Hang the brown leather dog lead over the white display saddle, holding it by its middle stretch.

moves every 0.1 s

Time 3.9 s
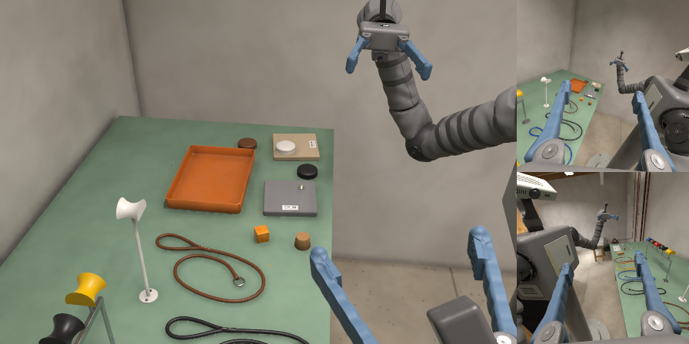C535 R559591460488507401401495511124e603660509 L530577328495507600599488505124e570648261

R500500500500500500497
R497504499500501500500
R493510496501502499490
R484522491503505498500
R475535486505508496483
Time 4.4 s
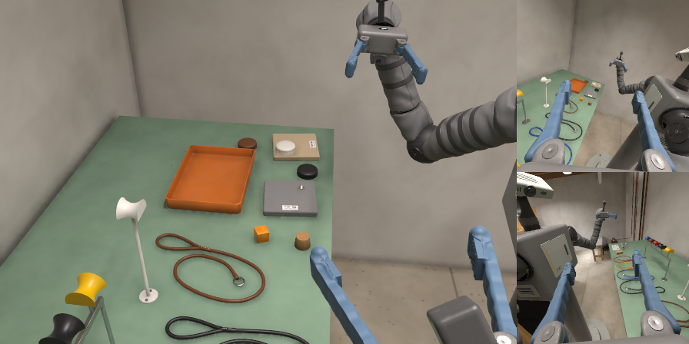C535 R557593459486508401401496513114e604661509 L530577328496507600599488505124e570648261

R466546481506511496500e517517489
R461553479507513495492e518520486
R459557477507514495500e517520483
R458558477508514494492e516519483
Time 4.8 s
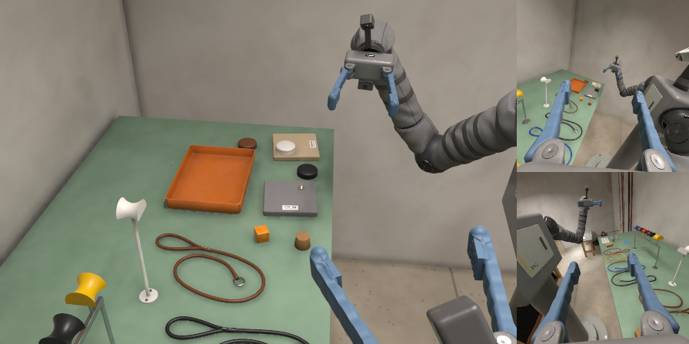C535 R546609452475515404403499525098e609667505 L530577328496507600599488505124e570648261

R458559478508514494500e514518483
R458559478508514494492e512517482
R458559478508515494500e510517481
R458559477508515494492e508516479
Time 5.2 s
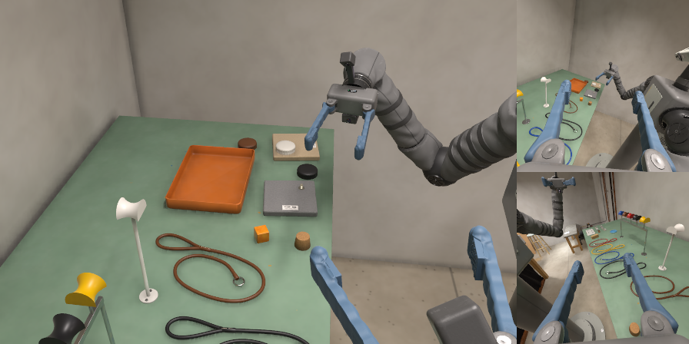C535 R534625446464524410407502537083e613673499 L530577328496507600599488505124e570648261

R458558477508515494500e505516478
R458558477508514495492e502515477
R458559478508514495500e500515475
R458559478508515495492e498514473
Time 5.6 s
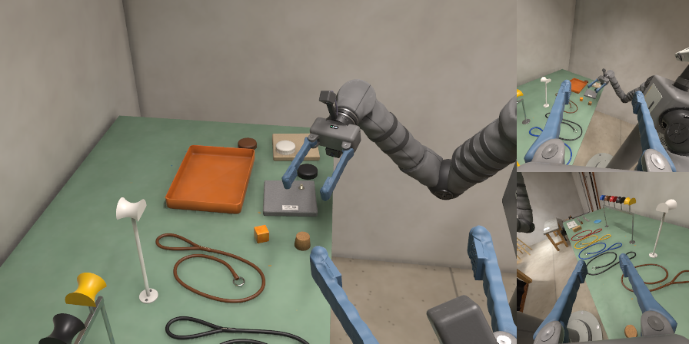C535 R519646437452534419415504553067e615677492 L530577328496507600599488505124e570648261

R458559478508515494500e496514471
R458559478508515494492e493513469
R458558478508515494500e491512467
R458559478508515494492e489511465
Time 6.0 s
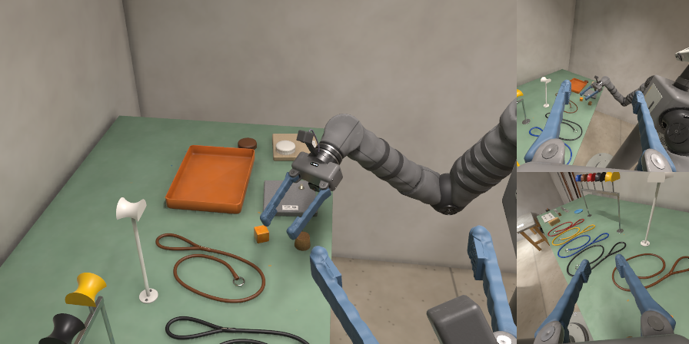C535 R506665430443544431424504565052e613682483 L530577328496507600599488505124e570648261

R458558477508515494500e488508471
R458558477508514494494e485504477
R460555479508514495500e483500486
R463551481508513495500e482498490
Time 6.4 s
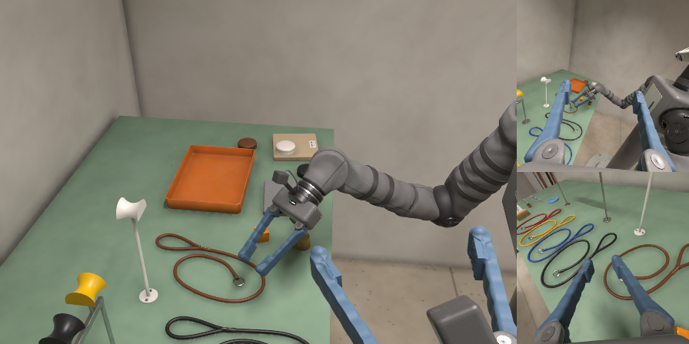C535 R493683423437553444435503576038e609683475 L530577328496507600599488505124e570648261

R470542484506511497500e483496495
R478530489504508497500e485493504
R487519494503505499500e489493509
R493510498502503499497e493495509
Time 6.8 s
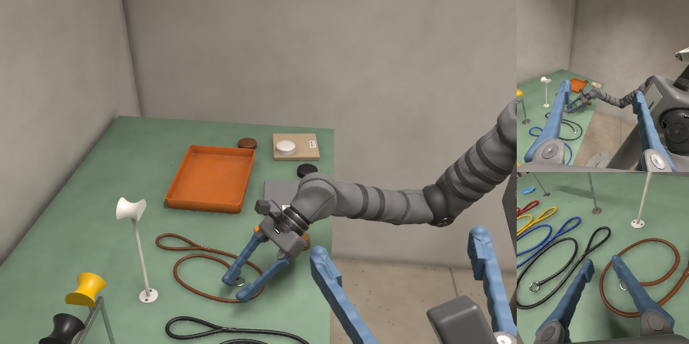C535 R485694418433558453443501582038e604682474 L530577328496507600599488505124e570648261

R497504499501501500497
R499501500500501500497
hold
R500500500500500500500
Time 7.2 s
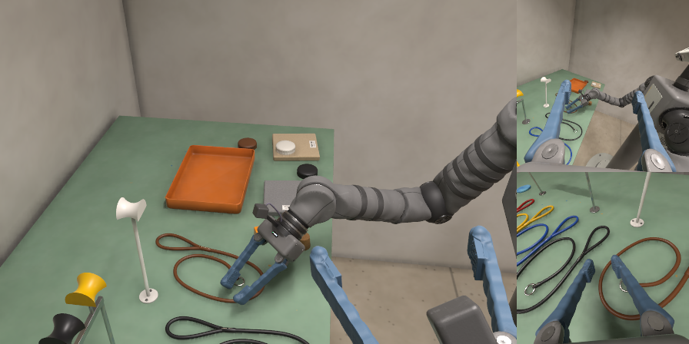C535 R484695418433559455444500583035e603681476 L530577328496507600599488505124e570648261

hold
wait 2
R500502500
R499504500
R498506500
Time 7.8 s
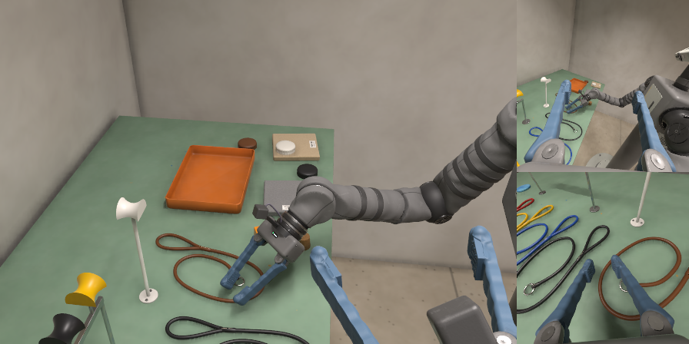C535 R484696418433559455444500583035e603681476 L530577328496507600599488505124e570648262

R498506499
R498507499
R499507499
R499507499
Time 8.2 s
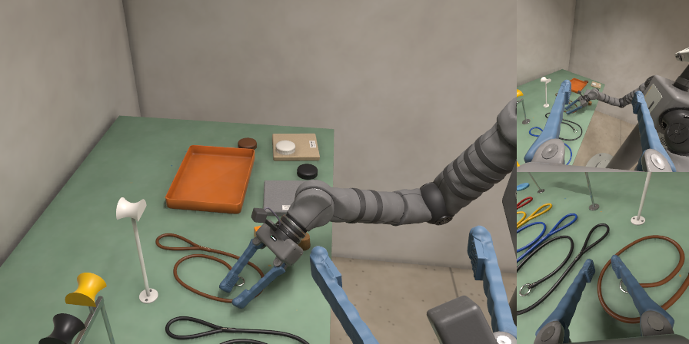C535 R484698418433559455444500583035e603681475 L530577328496507600599488505124e570648262

R499507500
R499507500
R500507500
R500506500
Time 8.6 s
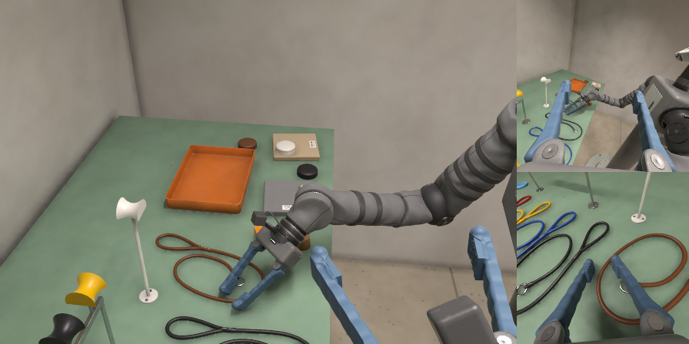C535 R483700418433558455444500583035e604682474 L530577328496507600599488505124e570648262

R500500500
hold
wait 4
R500500500500500500490
R500500500500500500465
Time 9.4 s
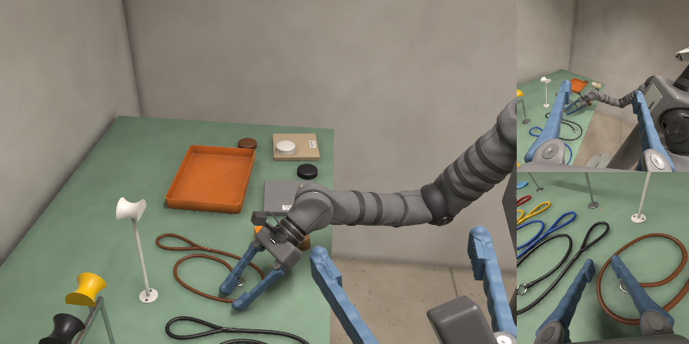C535 R483700418433559455444500583035e604682474 L530577328496507600599488505124e570648261

hold
hold
hold
hold
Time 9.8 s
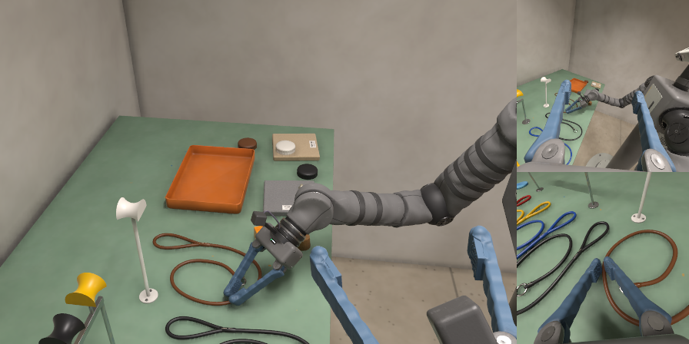C535 R483700418433559455444500583005e604682474 L530577328496507600599488505124e570648262

hold
hold
hold
R502493501500499500500
R504484501500498500500
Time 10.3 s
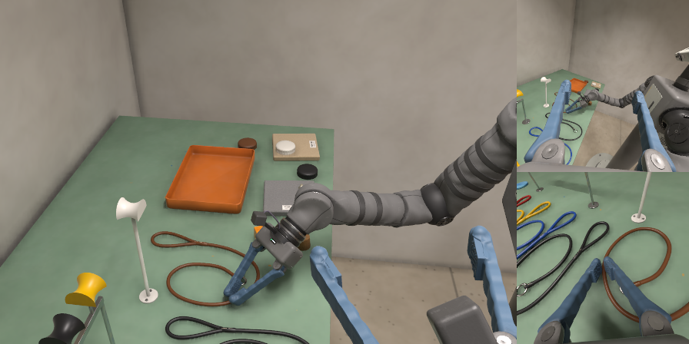C535 R484700418433559455444500583005e604682475 L530577328496507600599488505124e570648262

R508468503500496500500
R512454504500495500500
R516443505499493500500
R518436505499492500500e484480530
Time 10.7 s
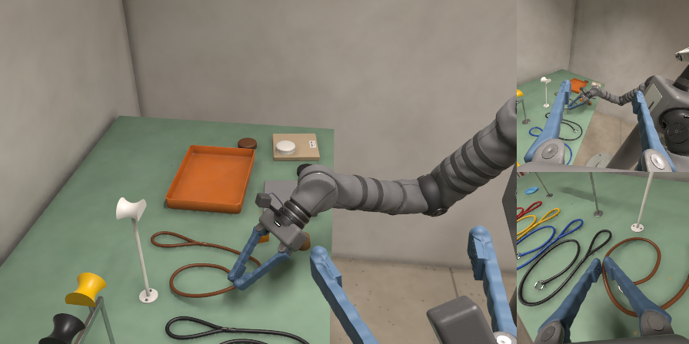C535 R487687419435558452440500580005e601678481 L530577328496507600599488505124e570648262

R518434506499492499500e481477530
R518432506500491499500e479474529
R518432506500491500500
R519432506500491500500
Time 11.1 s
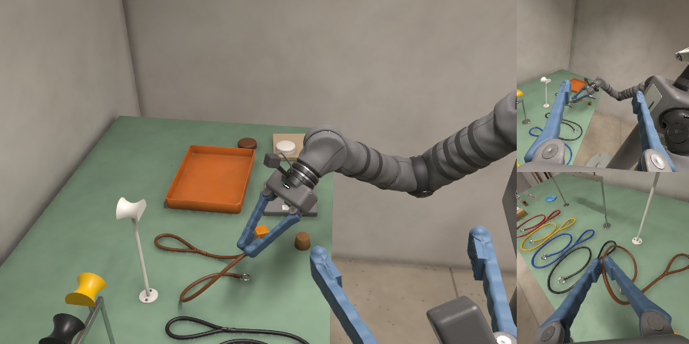C535 R492669421439558447435500576005e595671490 L530577328496507600599488505124e570648262

R519432506499492500500
R519432506499492500500
R518432506499492500500e475465521
R518432506500491500500e474463518
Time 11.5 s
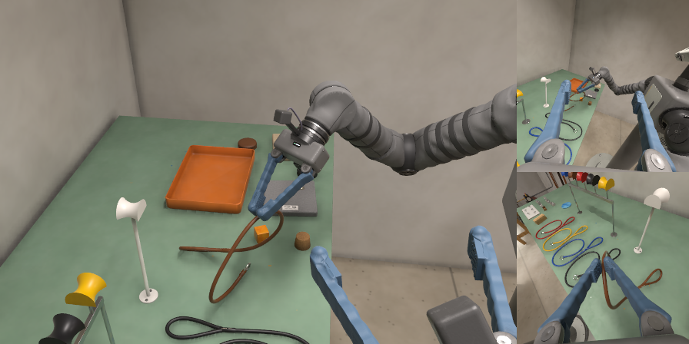C535 R498645423444558441428500569005e587660499 L530577328496507600599488505124e570648262

R518432505499491500500e473462516
R519432505499492500500e474460515
R518434506499492500500e475459513
R517437506500492500500e477460511
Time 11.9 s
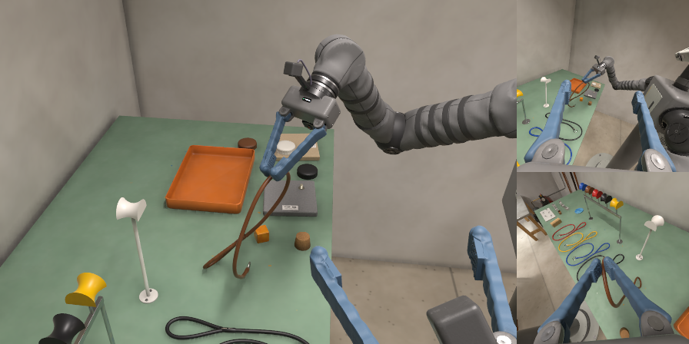C535 R504623425449558436422500562005e579648503 L530577328496507600599488505124e570648261

R514449505
R510462503500495500500
R506478501
hold
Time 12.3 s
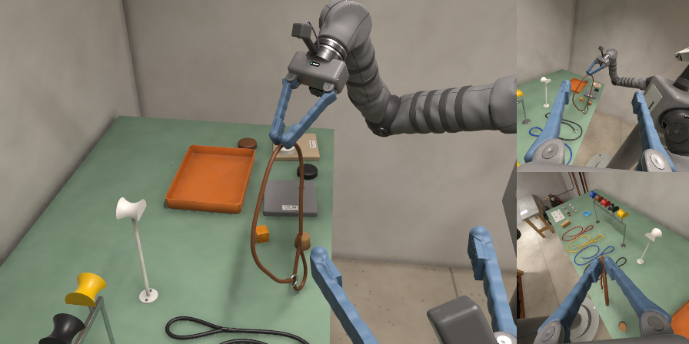C535 R508609426453558433418500558005e574638506 L530577328496507600599488505124e570648261

hold
hold
hold
R500500500
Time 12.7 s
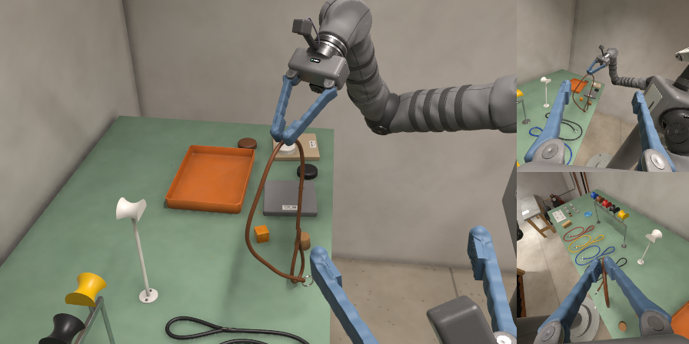C535 R508608426454558433418501557005e573638506 L530577328496507600599488505124e570648261

hold
R497502500
R491506500
R479512500
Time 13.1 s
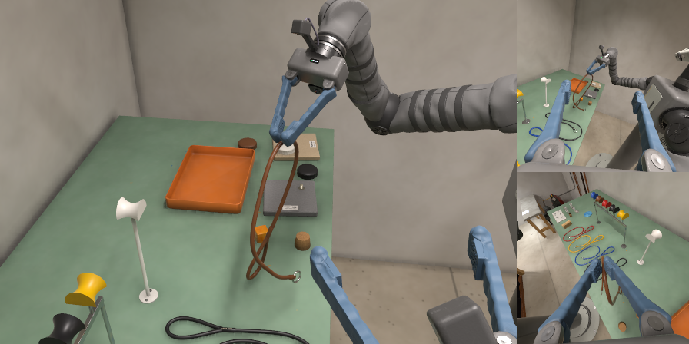C535 R507609426454558433418500557005e573638505 L530577328496507600599488505124e570648261

R466521500499500501500
R454528500
R446533500499501502500e492514481
R442533500e489512477
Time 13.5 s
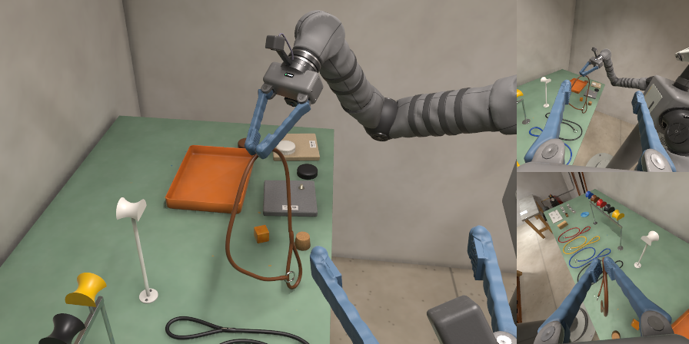C535 R495616426454557432417501556005e572640502 L530577328496507600599488505124e570648261

R440531500499501502500
R438526499
R437518499
R437510499499502502500
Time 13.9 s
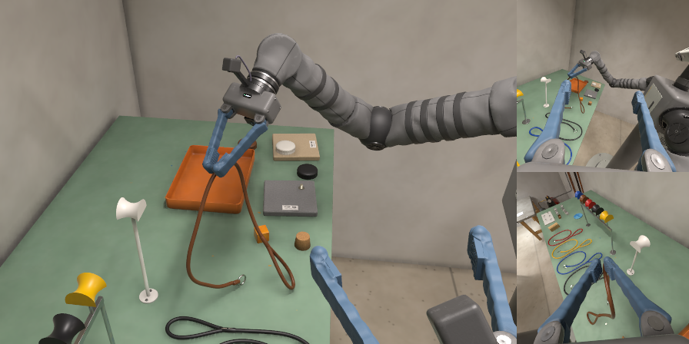C535 R475625425454556431417501556005e566641494 L530577328496507600599488505124e570648261

R437504499e471480471
R438500498e470475469
R438498498499501502500e468469467
R441501498e471467467
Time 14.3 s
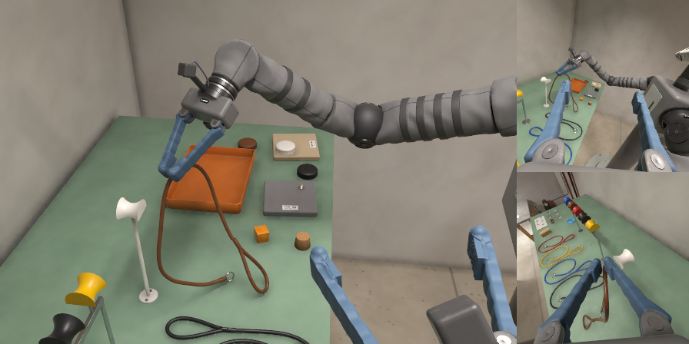C535 R456626424453554431418501557005e557633485 L530577328496507600599488505124e570648261

R446506500499501502500
R458513501
R474518502
R488521503
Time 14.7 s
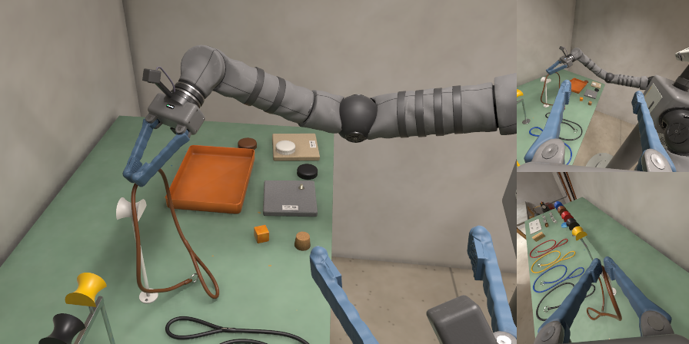C535 R441629424452553430418500557005e550625476 L530577328496507600599488505124e570648261

R497521503
R500519503
R501514502
R501509501
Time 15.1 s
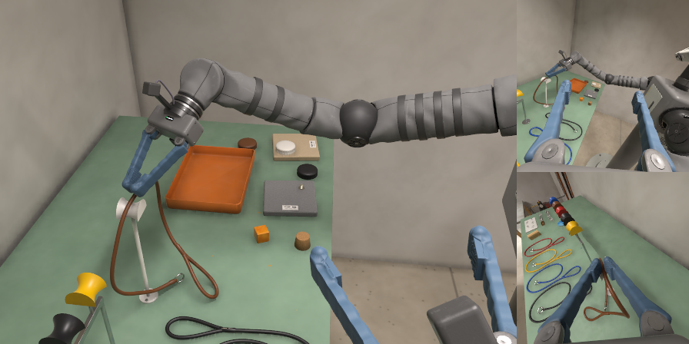C535 R440635425451553430418500557005e551628476 L530577328496507600599488505124e570648261

hold
hold
hold
hold
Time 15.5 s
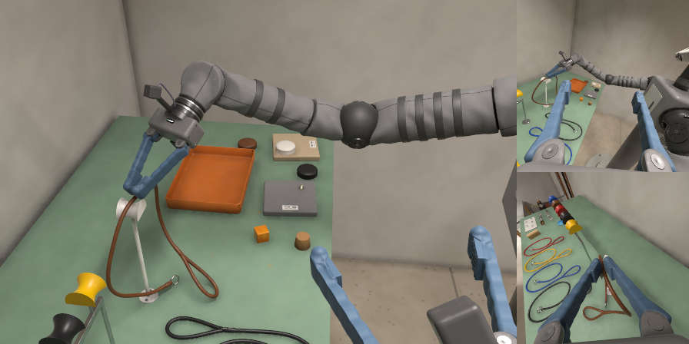C535 R441636425451553430418500557005e551629476 L530577328496507600599488505124e570648262

hold
hold
hold
hold
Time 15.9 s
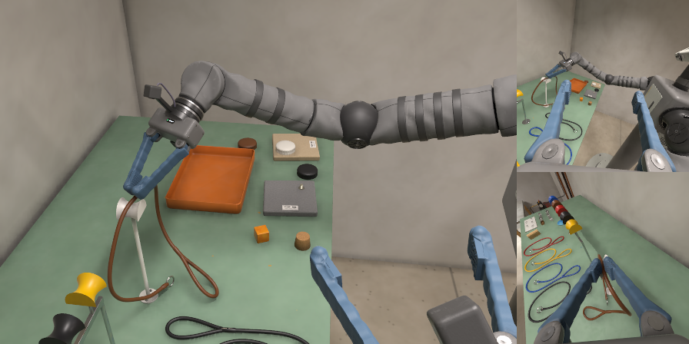C535 R441636425451553430418500557005e551629476 L530577328496507600599488505124e570648262

R500500500500500500525
hold
hold
hold
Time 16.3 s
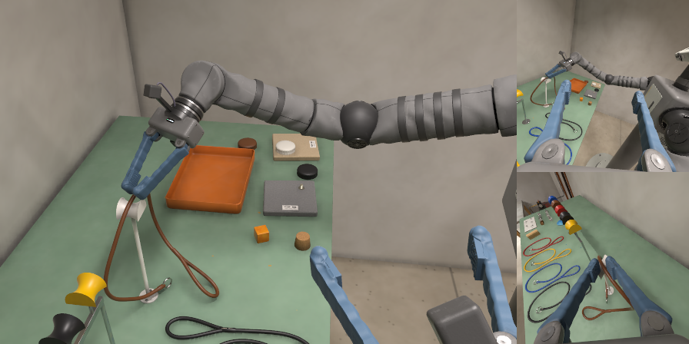C535 R440636425451553431418499557013e551628476 L530577328496507600599488505124e570648262

hold
hold
R500499501
R502494504
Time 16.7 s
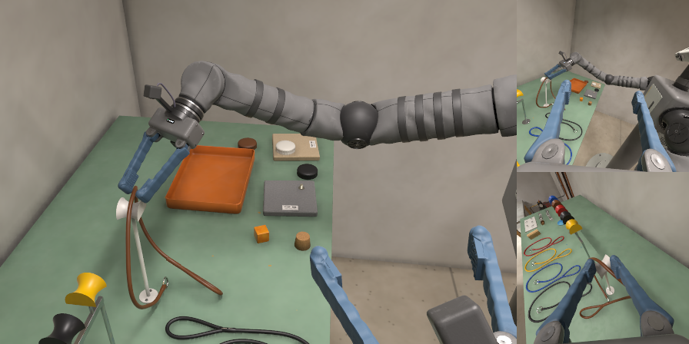C535 R441636425451553430418500557030e551629476 L530577328496507600599488505124e570648261

R506487508500500500510
R512477515
R518469520500500500530
R525464525
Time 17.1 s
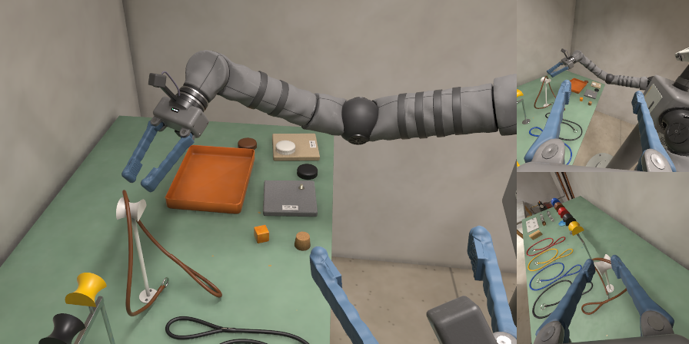C535 R443631429451553431418500557044e553628480 L530577328496507600599488505124e570648262

R530463527500500500538e513498528
R534463528
R535466527500499500514
R530473522
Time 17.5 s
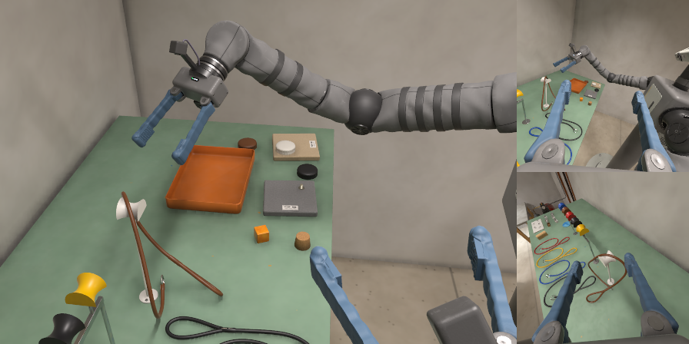C535 R453619438450553431418499558090e557627490 L530577328496507600599488505124e570648262

R522481516
R513489508
hold
hold
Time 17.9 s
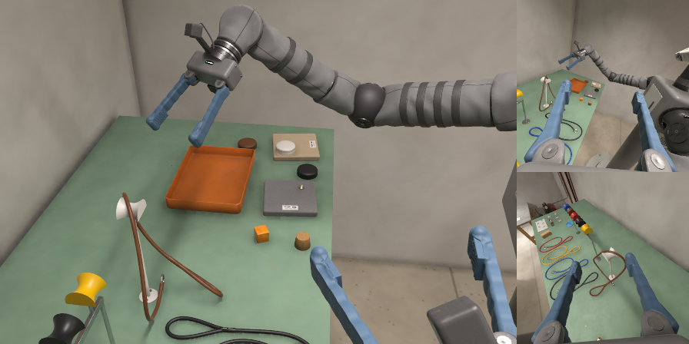C535 R459614442451553431418499557091e559627494 L530577328496507600599488505124e570648261

hold
hold
hold
hold
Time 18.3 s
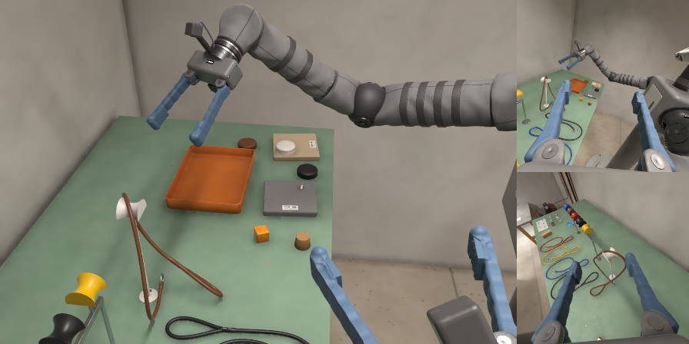C535 R459614442451553430418499557091e559626495 L530577328496507600599488505124e570648262

hold
hold
hold
hold
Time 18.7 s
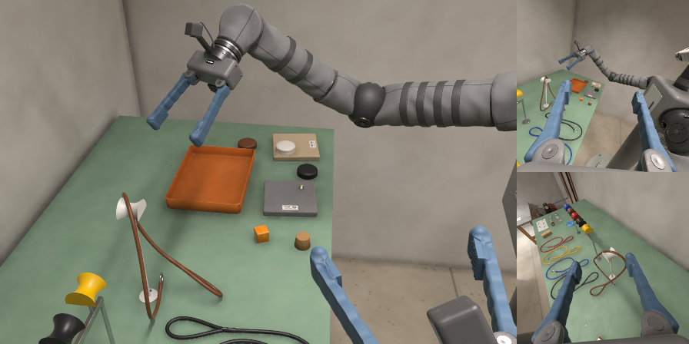C535 R459614442451553430418499557091e559626495 L530577328496507600599488505124e570648262

hold
hold
hold
hold
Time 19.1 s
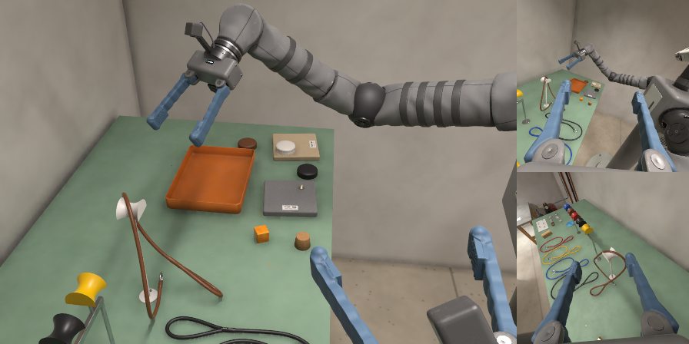C535 R459614442451553430418499557091e559626495 L530577328496507600599488505124e570648261

hold
hold
hold
hold
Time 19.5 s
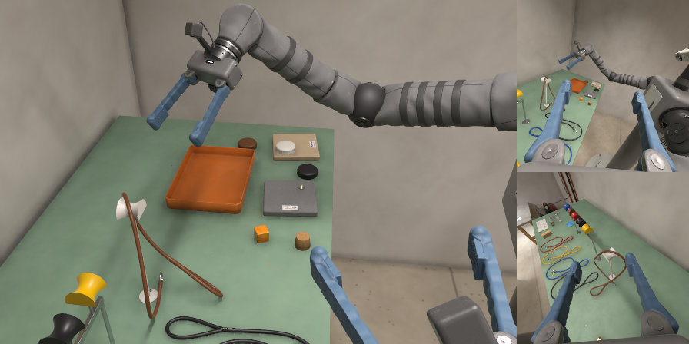C535 R459614442451553430418499557091e559626495 L530577328496507600599488505124e570648261

done
